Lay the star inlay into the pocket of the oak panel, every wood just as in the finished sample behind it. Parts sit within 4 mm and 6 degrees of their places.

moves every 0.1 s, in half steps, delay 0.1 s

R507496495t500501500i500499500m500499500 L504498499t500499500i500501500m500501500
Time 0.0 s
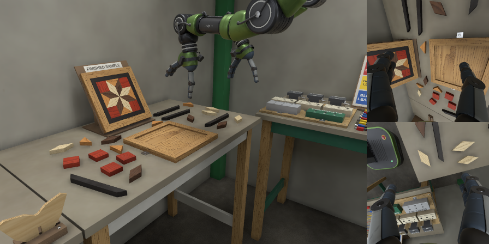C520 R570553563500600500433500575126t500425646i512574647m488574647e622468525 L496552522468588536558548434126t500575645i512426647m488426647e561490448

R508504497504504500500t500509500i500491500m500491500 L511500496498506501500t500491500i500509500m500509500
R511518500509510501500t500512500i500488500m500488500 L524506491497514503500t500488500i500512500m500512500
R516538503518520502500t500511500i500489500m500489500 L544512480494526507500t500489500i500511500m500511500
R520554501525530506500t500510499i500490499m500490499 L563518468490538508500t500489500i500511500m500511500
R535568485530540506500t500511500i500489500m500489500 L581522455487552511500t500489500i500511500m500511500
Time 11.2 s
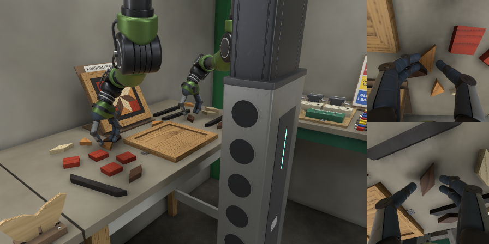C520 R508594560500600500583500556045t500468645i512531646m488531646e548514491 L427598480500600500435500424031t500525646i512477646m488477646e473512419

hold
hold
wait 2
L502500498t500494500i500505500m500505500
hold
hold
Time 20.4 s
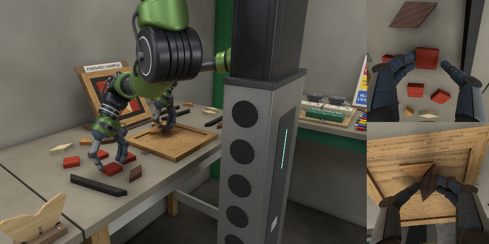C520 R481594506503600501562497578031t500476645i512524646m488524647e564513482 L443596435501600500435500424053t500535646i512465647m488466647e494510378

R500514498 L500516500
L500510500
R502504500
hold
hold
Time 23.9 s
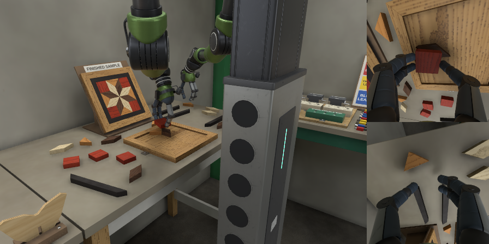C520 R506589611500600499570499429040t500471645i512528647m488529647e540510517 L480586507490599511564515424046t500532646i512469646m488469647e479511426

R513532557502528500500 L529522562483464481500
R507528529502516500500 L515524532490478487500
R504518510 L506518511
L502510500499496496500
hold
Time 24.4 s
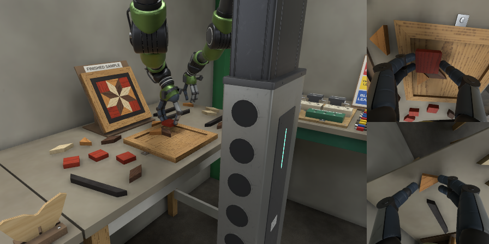C520 R508594622500600499557500418040t500471645i512528647m488529647e538505529 L485591518499600500579501438046t500532646i512469646m488469647e477502448

hold
hold
hold
hold
L501498496
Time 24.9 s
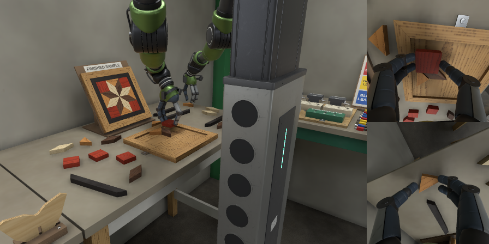C520 R508595622500600500557500418040t500471645i512528647m488529647e538505529 L485591518499600500579500438046t500532646i512469646m488469647e477502449

R499496494
hold
hold
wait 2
R500500498t500496500i500504500m500503500 L500502498500502500500
R500502498 L500506498
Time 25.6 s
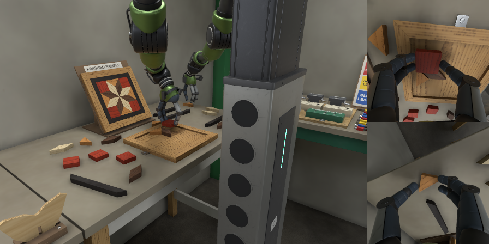C520 R508595621500600500557500418040t500471645i512528647m488529647e538505529 L485591518499600500579500438046t500532646i512469646m488469647e477502449

R500506498i500504500 L500512498
R502508498 L500516498
R502514498 L500518498
R502518498 L500518498
R500518498 L499516496
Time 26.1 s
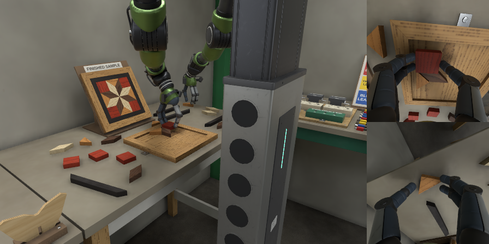C520 R508597622500600500557500418047t500467645i512532647m488531647e538505530 L485594518500600500578500438046t500532646i512469646m488469647e477501451

R499514496 L499512496
hold
R501502496
hold
hold
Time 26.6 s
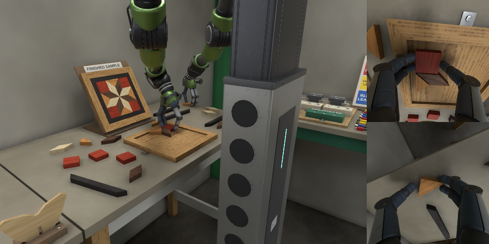C520 R508600621500600500557500418047t500467645i512532647m488531647e537504532 L485597518499600500578500438046t500532646i512469646m488469647e477500453

hold
R500498498t500504500i500496500m500495500 L502500498t500496499i500503500m500503500
R500500498t500512500i500488500m500488500 Lt500499500i500501500m500501500
Ri500488500 Lt500501500i500499500m500499500
Rt500502499i500498499m500497499 L500496498t500502500i500498500m500498500
Rt500502499i500499499m500498499 L499484496t500504500i500497500m500497500
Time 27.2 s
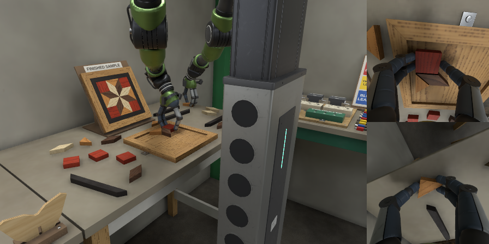C520 R508600622500600500557500418031t500475646i512524647m488524648e537504533 L485597518499600500578500438048t500533646i512468647m488468647e477500453

L495468493500498500500i500497500m500497500
Rt500505499i500496499m500495499 L481456483500488500500t500503500i500498500
R499494496 L460452466500474500500
R499480496 L433462448500456500500
R499462494500498498500m500495499 L408474434500442500500
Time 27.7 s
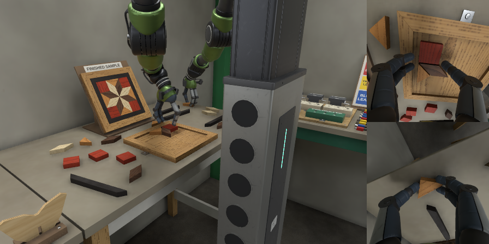C520 R508600622500600500557500418031t500475645i512523646m488524647e537504532 L481590515499600500583500445054t500536646i512465647m488465647e476504446

R497442484500486498500 L391486429500434500500
R495432470500468500500 L383494430500432500500
R492436453500446500500 L380498435500434500500
R488450439500428500500 L379500441500436500500
R487466431500416500500 L376500448500436502500
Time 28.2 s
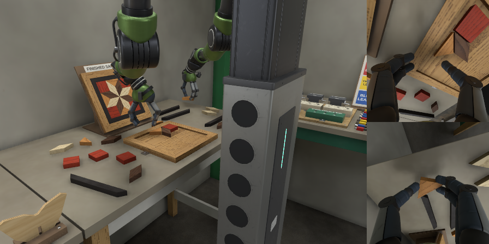C520 R507589617500600500572500431031t500475645i512523646m488523647e539507525 L458587502500600500599500487055t500537646i512465647m488465647e472511427

R484480430500412500500 L372498452500438502500
R484490428500410502500 L371498458500440502500
R484496428498410502500 L370498461500442502500
R484498426498410500500 L369500465500442502500
R484498426498412500500 L369502469500444502500
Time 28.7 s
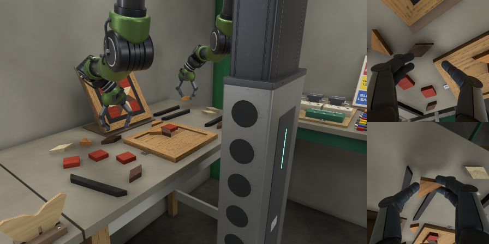C520 R504585602500600501599500487031t500475645i512523646m488523647e541510518 L432587493500600500595500531055t500537646i512465647m488465647e467511421

R486498425498412500500 L374506474500448502500
R486500425498412498500 L381512479500452502500
R486498425501412496500 L402520484500460502500
R484498428503412493500 L425528488500470502500
R484498428506412489500 L456530491500482502500
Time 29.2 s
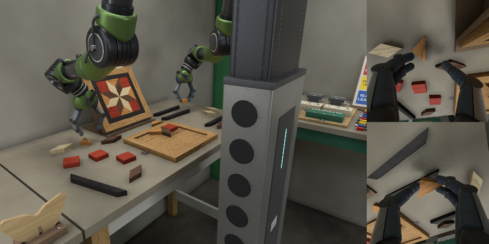C520 R500585587501600502588498548031t500475645i512523646m488523647e541511514 L407590489500600500579500562055t500537646i512465647m488465647e457509424

R486500425510412486500 L479526493
R486500425514414488500
R486498425518414489500
R486498427519416491500
R488498427519414493500
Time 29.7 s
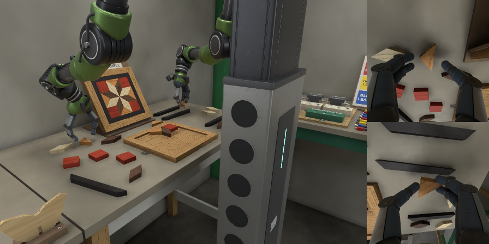C520 R497585573505599514542485590031t500475645i512523646m488523647e540513506 L403594488500600500575500566055t500537646i512465647m488465647e452507425

R488500427515414495500
R488500427514414498500
R488500427510414500500
R488498427506412501500
R488498427504412501500
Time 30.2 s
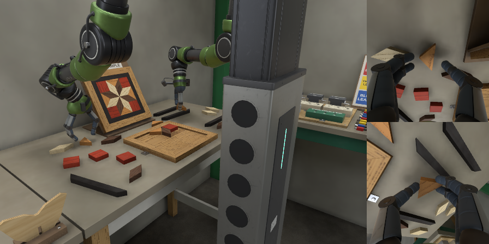C520 R494585558494596526482474595031t500475645i512523646m488523647e545514494 L403594488500600500575500566055t500537646i512465647m488465647e453507425

R488498427502412502500
R488500427500412500500
R488500429500412500500
R486500429500412500500
R486500429498412500500
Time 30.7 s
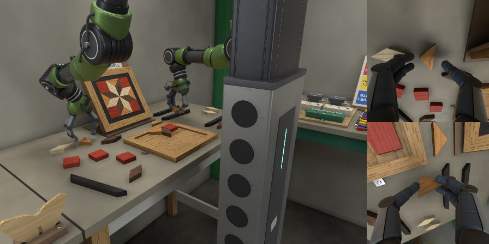C520 R491585543479596518429472565031t500475645i512523646m488523647e552514486 L403594488500600500575500566055t500537646i512465647m488465647e453507425

R487498431498412498500
R489498431497412496500
R486498429499412496500
R486498429499412494500
R486500429501412492500
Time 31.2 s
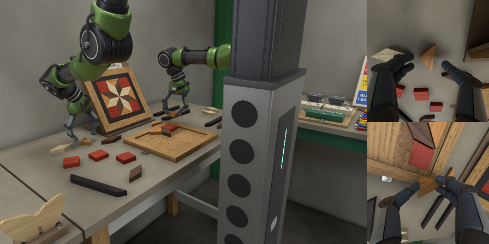C520 R487585529475597502404474511031t500475645i512523646m488523647e557514484 L403594488500600500575500566055t500537646i512465647m488465647e452507425

R484500430501412492500
R484500430502412489500
R485498434504416489500
R490498453505440491500
R494498475
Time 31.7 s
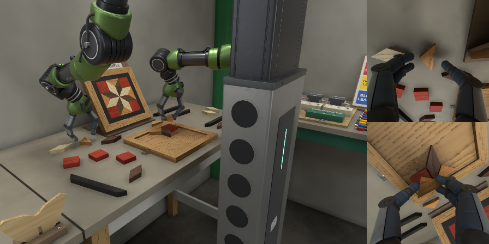C520 R484585514485598491414482451031t500475645i512523646m488523647e560513487 L403594488500600500575500566055t500537646i512465647m488465647e452507425

hold
hold
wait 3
R504500499
hold
hold
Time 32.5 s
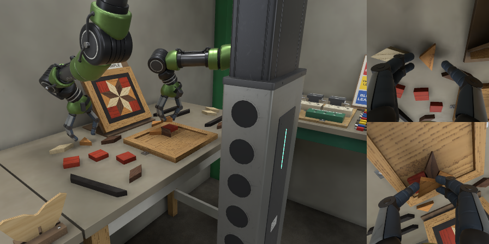C520 R484585512487599490419483444031t500475645i512523646m488523647e560513487 L403594488500600500575500566055t500537646i512465647m488465647e452507425

hold
R496500476505472495500
R490500453509444490500
R485498436512422488500
R484498430514414489500
R484498428515412491500
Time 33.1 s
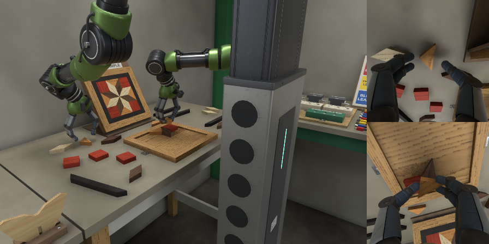C520 R483586507493599491434489426031t500475645i512523646m488523647e560513489 L403594488500600500575500566055t500537646i512465647m488465647e452507425

R486500427513412494500
R486500427510412496500
R486502427506412499500
R486504429502416502500
R487510435500420502500
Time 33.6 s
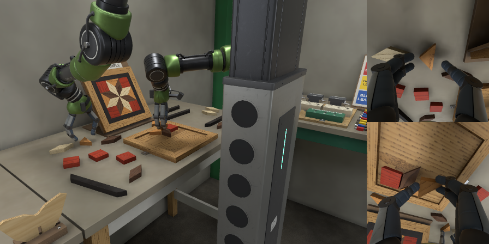C520 R479586492501600499490499400031t500475645i512523646m488523647e560513493 L403594488500600500575500566055t500537646i512465647m488465647e452507425

R491516445500432502500
R494522454500444500500
R497524470500464500500
R499524484
hold
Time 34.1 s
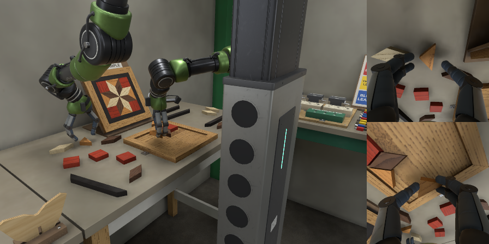C520 R477589481501600501537500407031t500475645i512523646m488523647e561513496 L403594488500600500575500566055t500537646i512465647m488465647e452507425

R502508498498498500500
hold
R502500500
hold
hold
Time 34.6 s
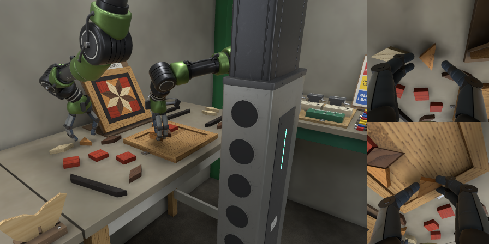C520 R477591480501600500540499408031t500475645i512523646m488523647e561513496 L403594488500600500575500566055t500537646i512465647m488465647e452507426

hold
R502502498501500504500 L502502500t500496500i500504500m500505500
R504506497499502508500 L502506502t500495500i500505500
R504514499 L502508502t500495500i500505500m500505500
R504518499 L502510502t500495500i500505500m500506500
R502520500 L502514500t500499500i500501500m500502500
R500520498 L502520500t500495499i500504499m500504499
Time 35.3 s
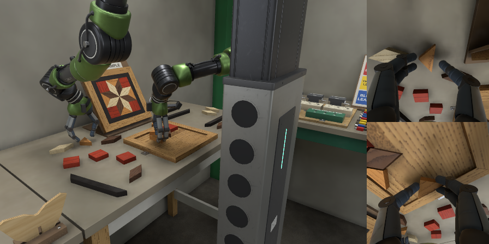C520 R477594480498600500539500408031t500475645i512523646m488523647e562513496 L403596488500600500575500566043t500531646i512470647m488471647e452507426

R500516498 L502520500t500497500i500503500m500502500
R502512500 L502516500t500496499m500503499
R502508500 L502510500t500499500m500501500
hold
hold
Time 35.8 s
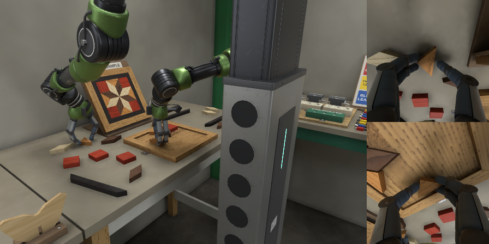C520 R477597480498600500539500408031t500475645i512523646m488523647e561513496 L403599489500600500575500566036t500527645i512473647m488474646e450506427

hold
L502498498
hold
Ri500498500m500497499 Lt500492500i500509500m500508500
R502500500t500499500i500501500m500500499 L502500500t500489500i500512500m500512500
Rt500496501i500505501m500505500 Lt500489500i500512500m500512500
Rt500494500i500506500m500506500 L502500500t500498499i500502499m500502499
R502492500t500495500i500506500m500506500 Lt500497498i500502498m500502498
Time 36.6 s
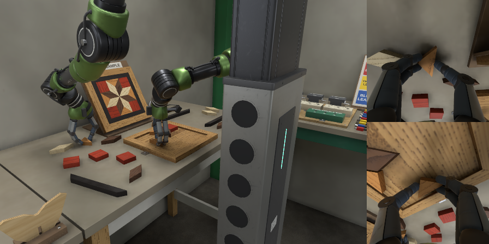C520 R477597480498600499539500408034t500474645i512524646m488525646e561513496 L403600489500600500575500566022t500520646i512481647m488481647e450506428

R502476500
R506462513500510500500t500499500i500501500m500501500 Lt500497499i500502499m500502499
R512454537500528500500
R521456563500548500500 L502490500
R530466586502566500500 L502474500
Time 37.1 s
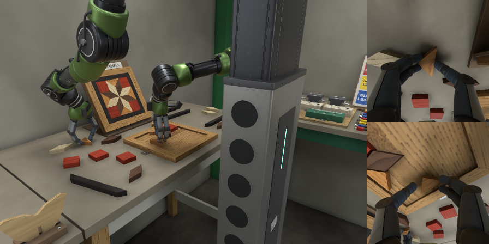C520 R478592482498600499534500406044t500469645i512530646m488530647e563513496 L403600489500600500575500566023t500520645i512481646m488480646e450506428

R541480599502578498500 L510456500
R549490601502586498500 L523438504500498500500
R557496598502588498500 L552434510
R566498592502588500500 L584438517500494498500
R573498587502588500500 L613456522500494498500
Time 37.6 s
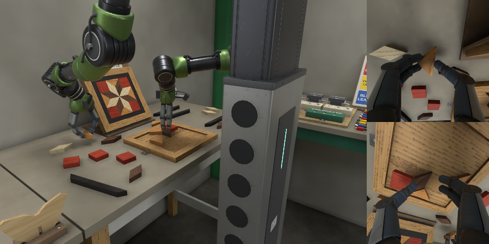C520 R486588502498600500481500402043t500469645i512530646m488530647e567512492 L406591489500600500575500567023t500521645i512481646m488480646e456508424

R580500582502588498500 L628474527500492500500
R588500577502588498500 L634488528500492500500
R593500570500588498500 L636496528500492500500
R600500565500588498500 L636498528500492498500
R607500559500588498500 L636500528
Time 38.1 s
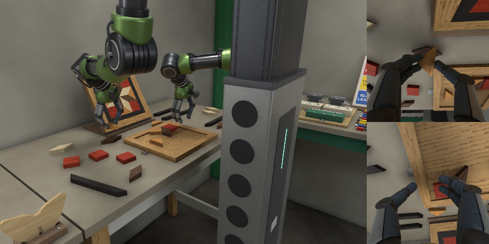C520 R502587519499600501427500432043t500469645i512530646m488530647e570511484 L431585495499600500571501570023t500520645i512481646m488480646e470513416

R614500554502588498500 L636500528502494498500
R623500546502588498500 L634500528502492500500
R626504540502586498500 L634498528502492500500
R625510534500582498500 L636498528502492500500
R614518526500572498500 L636498528502492498500
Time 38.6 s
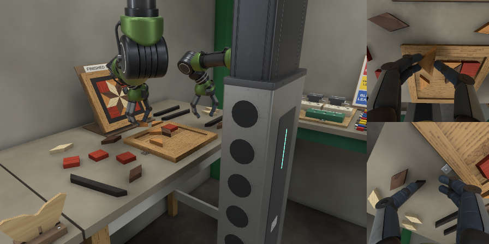C520 R525587530500600500401500487043t500469645i512530646m488530647e569510471 L459585501499600499567501574023t500520645i512481646m488480646e478514409

R592526517500556498500 L636500528502492498500
R565530512502538498500 L631502529502492498500
R537530506502522498500 L626504528
R517524503 L611510524502494498500
L592520517
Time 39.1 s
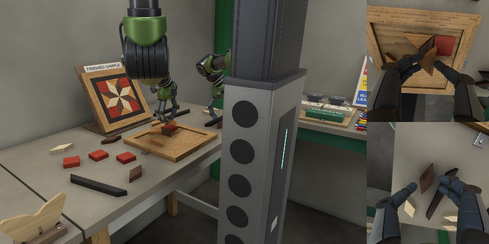C520 R543592534500600500403500526043t500469645i512530646m488530647e559510464 L486586508500600500563500578023t500520645i512481646m488480646e480514409

L565524512500496500500
L536526506
L516520501
hold
L502504498502500498500
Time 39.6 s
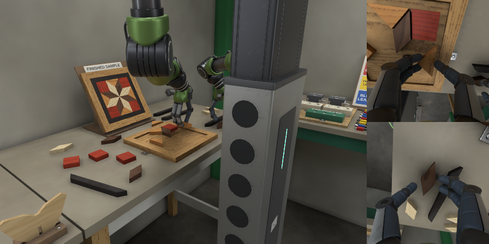C520 R544594535500600500404500527043t500469645i512530646m488530647e559510465 L499590510500600499561501579023t500520645i512481646m488480646e481514413

hold
hold
hold
R501504496 L498502498
R503512495t500503500i500497500m500497500 L496506499500502500500
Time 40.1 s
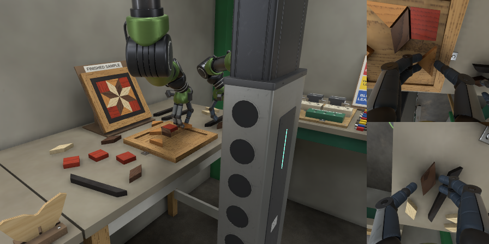C520 R544594534500600500404500527043t500469645i512530646m488530647e559510465 L500591510501600500561500579023t500520645i512481646m488480646e481514413

R503520495t500502500i500498500m500498500 L496514501
R504524497t500503500i500498500m500497500 L498518500
R502520498500500502500t500501500m500499500 L500520498
R500516498m500501500 L500518498
R500508498t500499500m500501500 L500516498
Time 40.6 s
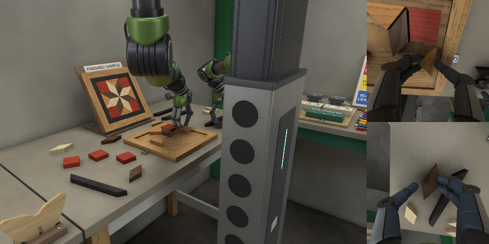C520 R544598534500600500404500527038t500472645i512527646m488527647e558510465 L499594511501600500562500579023t500520645i512481646m488480646e481514414

L500512498
L502508498
hold
hold
hold
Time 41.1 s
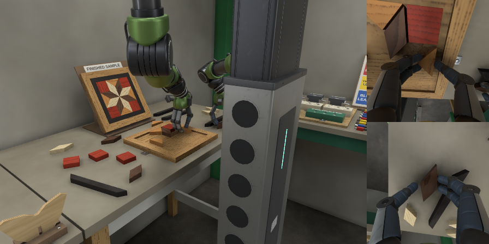C520 R544599534500600500404500527039t500471645i512527646m488528647e558510465 L499596511501600500562500579023t500520645i512481646m488480646e481513415

R500502498t500504500i500496500m500496500 L500500498i500501500m500501500
Rt500508500i500494500m500493500 L500502498t500499500
Rt500503500i500498500m500497500 Lt500501500i500499500m500499500
Ri500498500m500497500 L500498498t500502500i500498500m500498500
Rt500502499 L500484498t500503500i500497500m500497500
Rt500505499i500497499m500497499 L495468495
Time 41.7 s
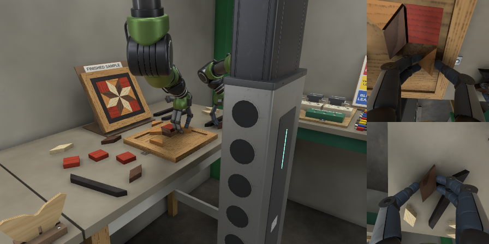C520 R544600534500600500404500527033t500474646i512524647m488524647e558510465 L499597511501600500562500579025t500522645i512480647m488479646e481513415

L479456483i500498500
R502498498m500497499 L458452466t500501500
R500484498 L429462449t500501500i500499500m500499500
R498466498500498500500i500497499m500496499 L408474432i500499500
R484446499500486500500 L394488424500502502500
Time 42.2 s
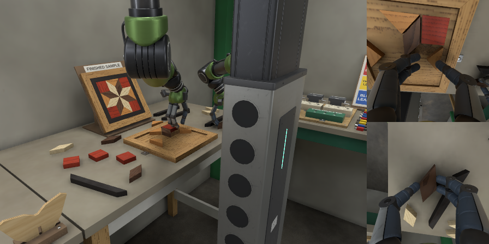C520 R544599534500600500404500527032t500475645i512524646m488524647e558510465 L493589507501600500562499579030t500524645i512477647m488477646e481514408

R465434500500470500500 L389494419
R443440497500448500500 L387498419
R427452498500430500500 L387500419498502502500
R418470495500418500500 L388500421
R416482494500414500500 L388500423
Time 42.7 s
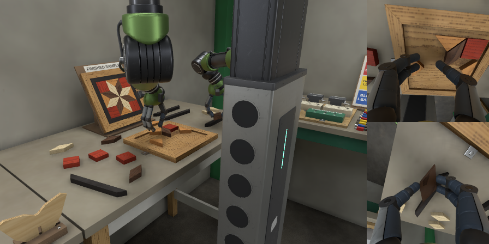C520 R536588534500600500400500503032t500475645i512524646m488524647e564509465 L470587491501600501563499578031t500525645i512476647m488476647e483514396

R419490489500414500500 L388500421498502502500
R422494484500414502500 L388500421
R428498480500414502500 L387502419
R435500476500412502500 L390502421498502500500
R441500473500412502500 L392506423
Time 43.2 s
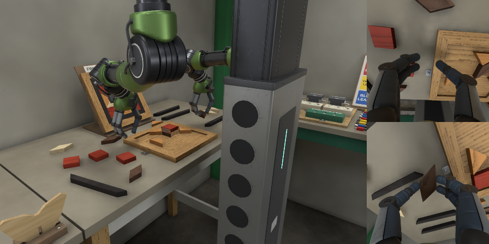C520 R519586532500600500417500444032t500475645i512524646m488524647e572509473 L447587475500600501564499577031t500525645i512476647m488476647e487514394

R444500469500412502500 L399512428498502502500
R450498466500414502500 L417522441
R453498461500414500500 L438530456
R459498458500414502500 L463532474
R462500456500414502500 L482526487
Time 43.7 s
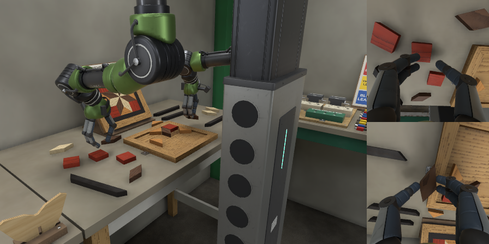C520 R508586526501600500466500406031t500475645i512524646m488524646e579508478 L428591461500600501564499577031t500525645i512476647m488476647e485514399

R470500452498414502500 L493518495
R473500448498414502500 L500508498
R481500444498412502500
R482502440500414502500
R488504439500416502500
